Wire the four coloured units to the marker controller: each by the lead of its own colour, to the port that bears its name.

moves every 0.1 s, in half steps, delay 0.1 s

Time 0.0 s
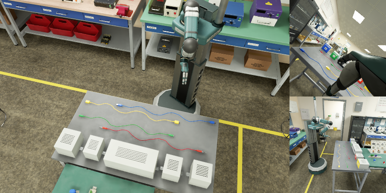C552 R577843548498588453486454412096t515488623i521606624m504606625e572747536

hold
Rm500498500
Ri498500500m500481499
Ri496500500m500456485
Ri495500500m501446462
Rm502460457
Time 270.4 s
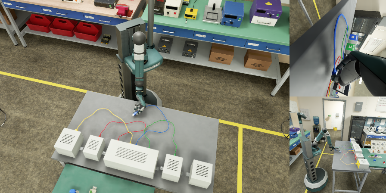C552 R484878496445556438574500433003t515533624i516558626m507545563e490762575

R498464493
R499488497500500500500
hold
R500500500
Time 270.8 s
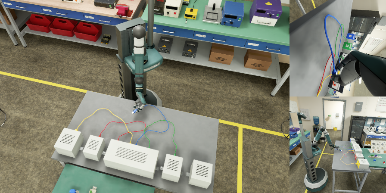C552 R483870495444556438574500433003t515533624i516558626m507545563e489757582

R502500501
B509500499
B524500500
B540500500
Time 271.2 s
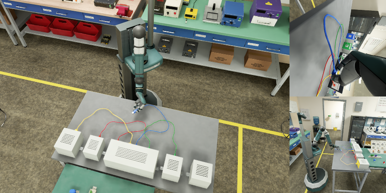C552 R484870494445556438574499433003t515533624i516558626m507545563e490757581

B549500501
B553500501
B551500501
B542500500
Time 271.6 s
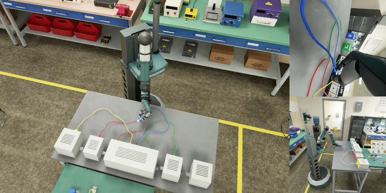C552 R496870475445556438574500433003t515533624i516558626m507545563e500757564

B528500500
hold
hold
hold
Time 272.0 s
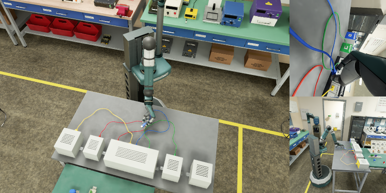C552 R501870466445556438574500433003t515533624i516558626m507545563e507757553

hold
hold
hold
hold
